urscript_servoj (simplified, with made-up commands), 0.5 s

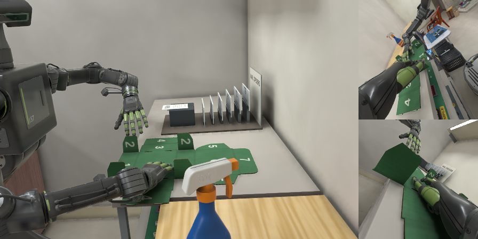R joints 39 49 -50 92 116 -49 -68, 470 -125 780, 9 45 -89, 21 86 46, 31, tips 66 91 85, 32 132 108, 6 141 114, -21 133 109, -47 112 95. L joints 71 74 -77 124 110 -48 -46, 368 176 871, 11 -17 -98, -14 97 -18, 26, tips 69 -87 87, 30 -119 116, 6 -137 117, -19 -120 117, -43 -101 102. Torso joints 329. Base. Camera 607 -1010 1272, -4 96 -29, 100 3 -7
right: servoj([0.6792, 0.8482, -0.8755, 1.5989, 2.0316, -0.8633, -1.1814])
right: rq_move(173)
right: set_thumb([0.066, 0.091, 0.085])
right: set_index([0.032, 0.132, 0.108])
right: set_middle([0.006, 0.141, 0.114])
right: set_ring([-0.021, 0.133, 0.109])
right: set_little([-0.047, 0.112, 0.095])
left: servoj([1.2347, 1.2950, -1.3451, 2.1558, 1.9265, -0.8292, -0.7989])
left: rq_move(187)
left: set_thumb([0.069, -0.087, 0.087])
left: set_index([0.030, -0.119, 0.116])
left: set_middle([0.006, -0.137, 0.117])
left: set_ring([-0.019, -0.120, 0.117])
left: set_little([-0.043, -0.101, 0.102])
set_torso([0.329])
set_base([0.000, 0.000, 0.0000])

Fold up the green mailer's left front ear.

right: servoj([0.6885, 0.8467, -0.9111, 1.5976, 1.9712, -0.8477, -1.1537])
right: rq_move(164)
right: set_thumb([0.066, 0.082, 0.093])
right: set_index([0.031, 0.131, 0.108])
right: set_middle([0.005, 0.131, 0.121])
right: set_ring([-0.021, 0.128, 0.112])
left: servoj([1.2450, 1.1328, -1.4243, 2.1860, 1.6679, -0.7743, -0.5407])
left: rq_move(200)
left: set_index([0.031, -0.119, 0.115])
left: set_middle([0.006, -0.127, 0.123])
left: set_ring([-0.020, -0.120, 0.117])
left: set_little([-0.043, -0.101, 0.101])
